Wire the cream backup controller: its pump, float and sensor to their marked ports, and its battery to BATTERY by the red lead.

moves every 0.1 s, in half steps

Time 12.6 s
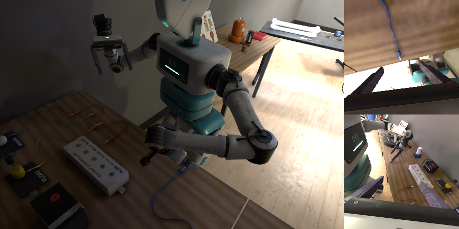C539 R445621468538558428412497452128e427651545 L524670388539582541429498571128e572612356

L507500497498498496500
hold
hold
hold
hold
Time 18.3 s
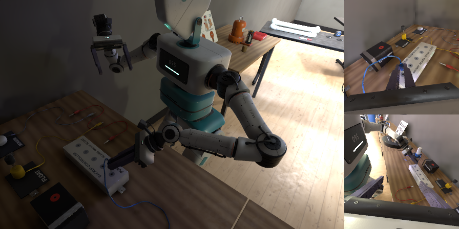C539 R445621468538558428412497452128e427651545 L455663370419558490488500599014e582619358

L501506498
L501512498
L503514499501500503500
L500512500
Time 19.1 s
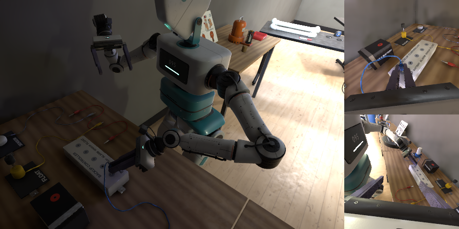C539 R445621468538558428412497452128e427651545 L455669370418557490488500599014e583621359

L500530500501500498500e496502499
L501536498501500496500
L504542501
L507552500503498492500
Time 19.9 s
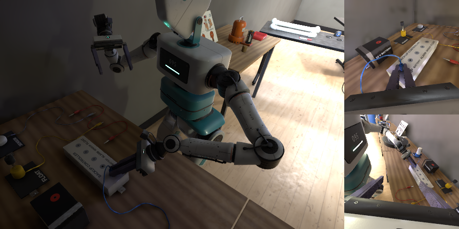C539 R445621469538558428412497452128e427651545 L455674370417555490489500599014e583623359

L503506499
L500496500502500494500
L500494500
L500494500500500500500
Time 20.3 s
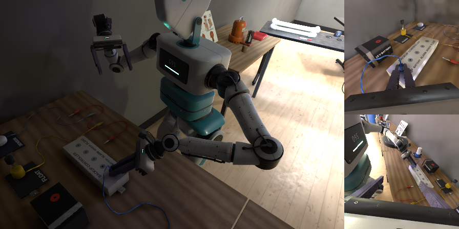C539 R445621468538558428412497452128e427651545 L455674370419558490488500599014e582622359

hold
hold
L500500500500500500500
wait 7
L500500500500500500518
hold
hold
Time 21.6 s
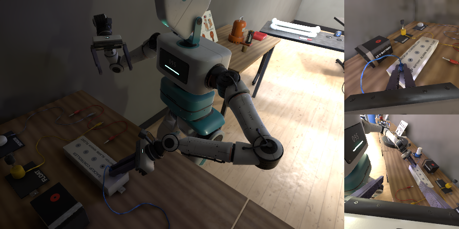C539 R445621468538558428412497452128e427651545 L455674370419557490488500599014e582622359

hold
hold
hold
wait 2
R487514491511506498460e492480519 L516476501
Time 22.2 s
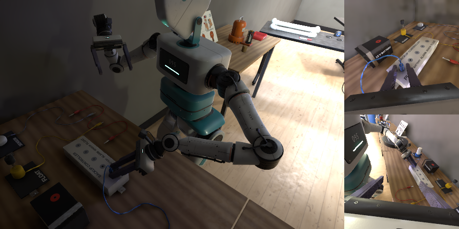C539 R445621468538559428412498452128e427651545 L456673370419558491488500599032e582622359

R472526484523514498460e483456537 L534450503500504500500
R471530483528518497460e478440540 L547438502499508502500
R473532482529518496460e478432536 L550436500500512500500
R472532484531520497460e478438519 L551438496501514498500
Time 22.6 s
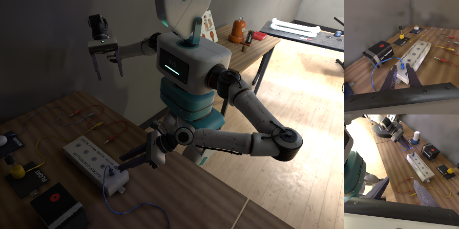C539 R438628464531573439407510465084e423638553 L466659370418557496495500600032e594614361

R474532485531520497460e478448497 L550442493500512500500
R477534484529520496462e479458484 L545448489500512500500
R477536487530518498500e481464478 L538458489500510500500
R477536487530518498500e482462473 L521476494502506501500
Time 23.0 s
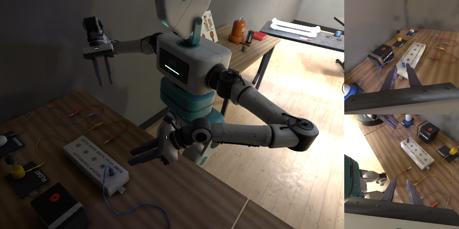C539 R433636461525585454403519482035e418628550 L476648368418557502502500600032e606608367

R478536486531520497500e482462476
R478538486529520496500e484460473
R479536488528518497500e487470462
R481536489530518498500e487472458
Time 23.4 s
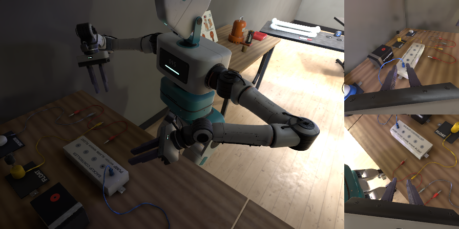C539 R429644458523593472403524502035e414621542 L476648368418557503503500600032e606608368

R482538488531518497500e488468463
R482538488531518497500e490464457
R482538491530518498500e493468457
R484540492530518498500e495466461
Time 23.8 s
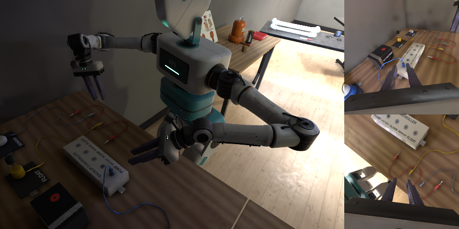C539 R425653455523597493405524521035e412613533 L476648368418557503503500600032e606608368

R487540491529518496500e497466455
R487540491528520497500e498474448
R487540491530518498500e501482445
R488540492531518497500e506480441 Le500498500
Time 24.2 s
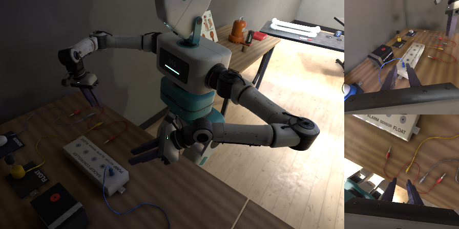C539 R422662454526596513410519540035e412607521 L476648368418557503503500600032e606608368

R490542493531518497500e509478439
R492542494530518498500e512490436
R492542494530518498500e516500433
R492544497530518498500e519502431
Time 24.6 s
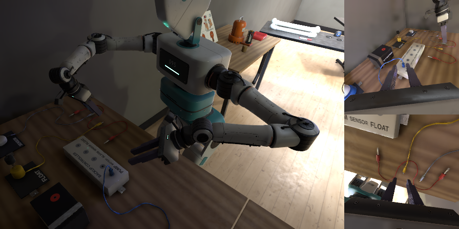C539 R420672452532589531418510556035e415605506 L476648368418557502503500600032e606608368

R496544499528518497500e522510435
R497540498526516498500e524520439
R498538499520512499500
R500524500512506501500
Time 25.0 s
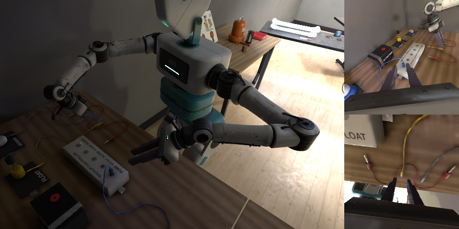C539 R419681452538582543425501566035e420609493 L476649368418557503503500600032e606608368

R500510500
hold
hold
hold
R498518496500500500490
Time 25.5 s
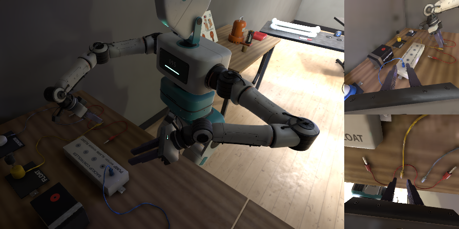C539 R419681452537582543425500566035e421610491 L476648368418557503503500600032e606608368

R496536495
R498538499
R500528500
R500516500
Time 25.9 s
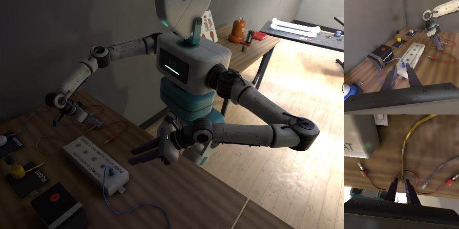C539 R419688452538582543425500566025e422614489 L476648368418557503503500600032e606608368

hold
hold
R500500500500500500475
hold
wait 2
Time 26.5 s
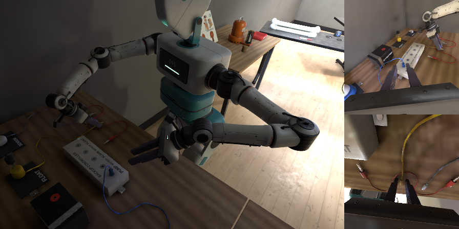C539 R419689452538582543425500566019e422615489 L476648368418557503503500600032e606608368

hold
hold
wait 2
R499474497493498503500
R499450497483496508500
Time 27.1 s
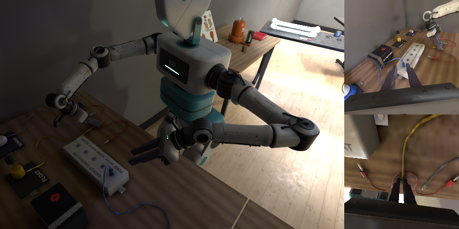C539 R419687452536583542424500565011e421613491 L476649368418557503503500600032e606608368

R500440493475494512500
R501438488472494513500
R499440483472492513500 L501500498
R499444480469492513500
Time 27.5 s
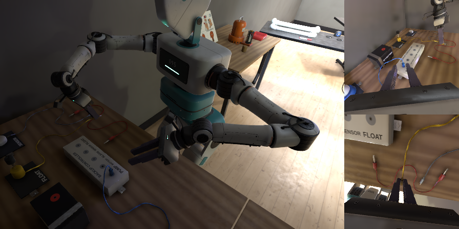C539 R418673449525593526420505560011e415601505 L476648368418557503503500600032e606608368

R496448473469492513500
R495452468471492514500
R496458463471492514500
R495464461469492513500
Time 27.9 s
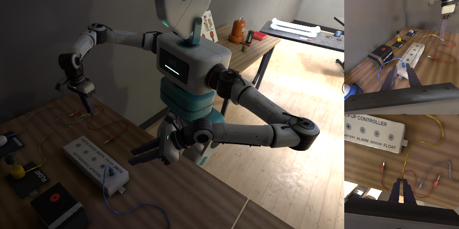C539 R418663442513599504416509553011e414595514 L476648368418557503503500600032e606608368

R493470457469492513500
R492476454470492516500
R493480452470492516500
R493484452468492515500e499494523
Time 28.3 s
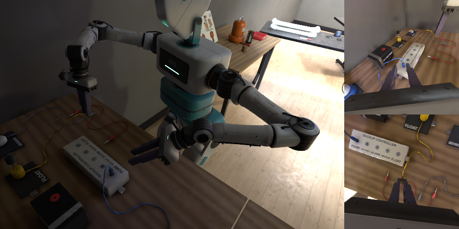C539 R416657432501598482411510545011e414594520 L476648368418557503503500600032e606608368

R493488452468492515500e498500521
R493492452468492515500
R492496454468492515500
R492498454471492514500
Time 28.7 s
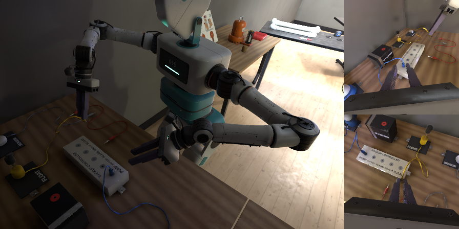C539 R414655421492591459408509537011e413595524 L476648368418557503503500600032e606608368

R492500454470492516500
R494506455468492515500
R493512457468492515500
R493520460468492515500
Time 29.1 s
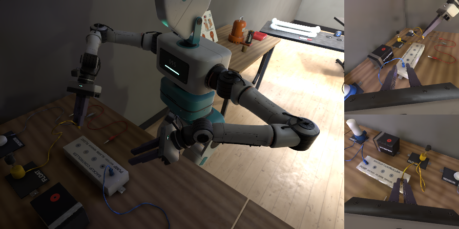C539 R413656411485577438405506530011e412601527 L476648368418557503503500600032e606608368

R494530465468492515500
R496536473471492514500
R498538484478494512500e502548516
R502536494486496507500e502536511
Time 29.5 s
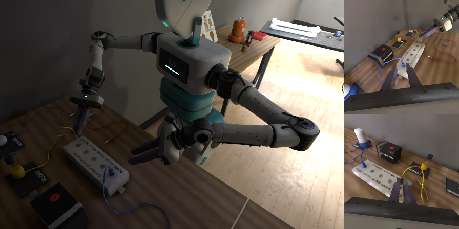C539 R412664405482561423403501523011e412612531 L476648368418557503503500600032e606608368

R501522498492498504500
R500510500
hold
hold
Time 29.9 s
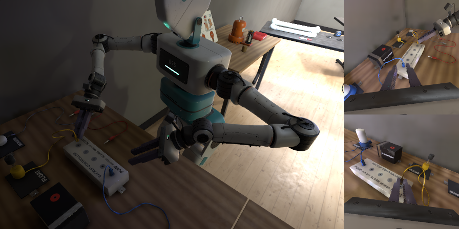C539 R412667405482558421403500523011e412615532 L476648368418557503503500600032e606608368

hold
R498506499497500501500
R499514497
R498516499497500501500
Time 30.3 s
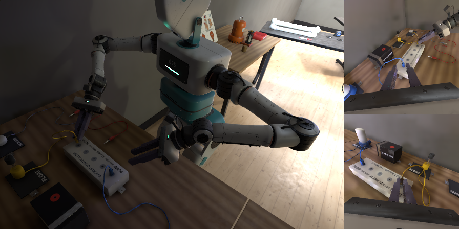C539 R412669405482557420403500523011e412616532 L476648368418557503503500600032e606608368

R500514500
R500514500
R500514500
R500520500
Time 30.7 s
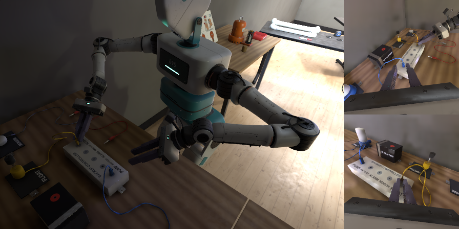C539 R412671405481556419403500522011e413619532 L476648368418557503503500600032e606608368

R501528503503502499500
R499532504
R501538506507500497500
R500542507
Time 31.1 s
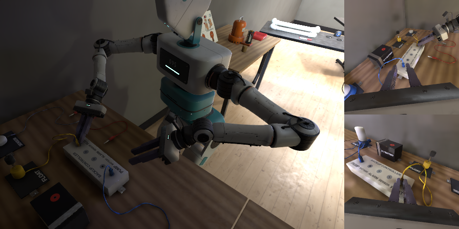C539 R412673405481555419403500522011e413621532 L476648368418557503503500600032e606608368

hold
R501528506e498492492
R501518503508502498500
R499508502
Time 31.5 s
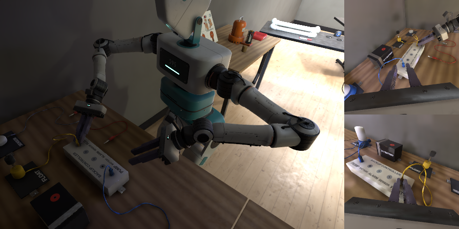C539 R412673405481555419403500523011e413621532 L476648368418557503503500600032e606608368

R500500500504500498500
R500498500
hold
hold
hold
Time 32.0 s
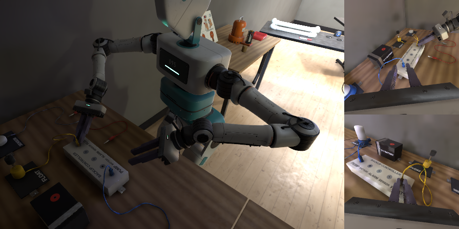C539 R412673405481557420403500523011e413620531 L476648368418557503503500600032e606608368

R500498500500500500518
hold
hold
hold
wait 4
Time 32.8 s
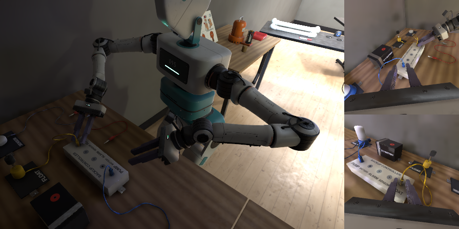C539 R412673405481557420403500523029e413620531 L476648368418557503503500600032e606608368

R502482523504502498506
R503462543509504497500
R501458556518506491500
R499466562527508484500e497432522
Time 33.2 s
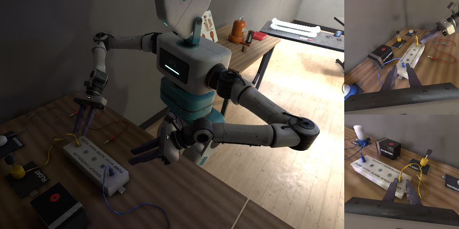C539 R412667413481563425403502526029e413612537 L476648368418557503503500600032e606608368

R498474561533508483500e502434511
R497482558533508483500e502450504
R496488557534510482500
R494490559534510482500
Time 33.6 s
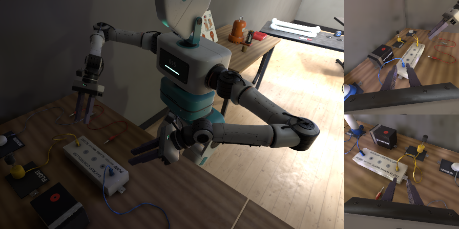C539 R411662426486581443406507534035e413601539 L476648368418557503503500600032e606608368

R493494558533508483500
R490496558533508483500
R490496558533510483500
R490498558533510483500
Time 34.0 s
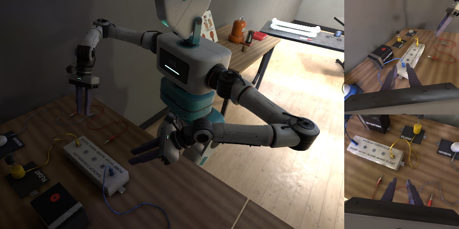C539 R409661439494594466410510542035e413597538 L476648368418557503503500600032e606608368

R490500558533510483500
R490504558533510483500
R488508557533508483500
R489514555533508483500
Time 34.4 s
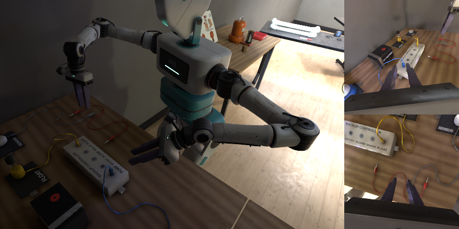C539 R407661452505599490415510551035e413595534 L476648368418557503503500600032e606608368

R491520554533510483500e498498470
R489526553534510484500e499500466
R491534547534510484500
R492542540532510485500
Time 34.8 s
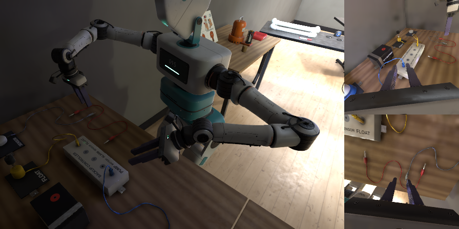C539 R405667464518597514420506560035e413596526 L476648368418557503503500600032e606608368

R495548533532510485500
R496552524532508485500
R499548512526506486500
R499542504518506491500
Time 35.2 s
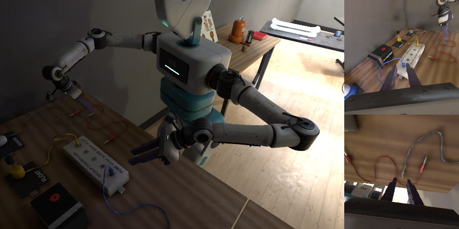C539 R404678469531589534425502566035e413603513 L476648368418557503503500600032e606608368

R498526503509504497500
R499510502
hold
hold
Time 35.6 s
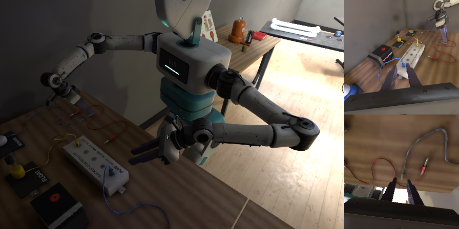C539 R404681469534587537426500567035e414606510 L476648368418557503503500600032e606608368

hold
R497518501500500500494
R496536499
R497538501
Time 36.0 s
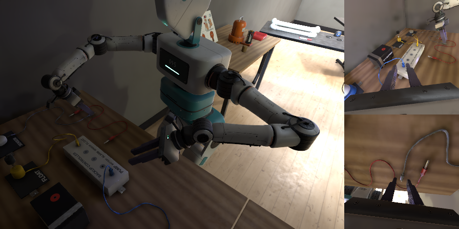C539 R404685469534587537426500567035e414608509 L476648368418557503503500600032e606608368

R498528499
R500514500
R500504500
hold
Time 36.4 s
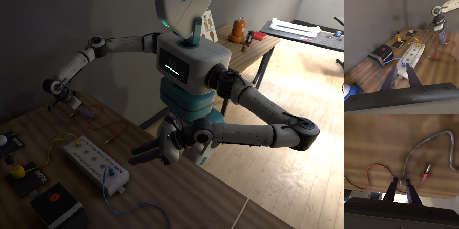C539 R403689469533587537426500567029e414610508 L476648368418557503503500600032e606608368

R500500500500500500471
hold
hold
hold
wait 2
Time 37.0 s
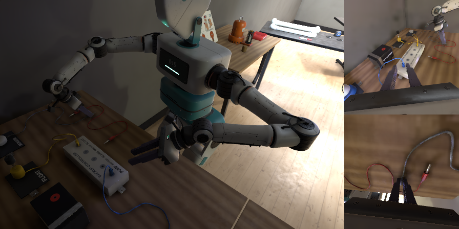C539 R403689469533587537426500567012e414610508 L476648368418557503503500600032e606608368

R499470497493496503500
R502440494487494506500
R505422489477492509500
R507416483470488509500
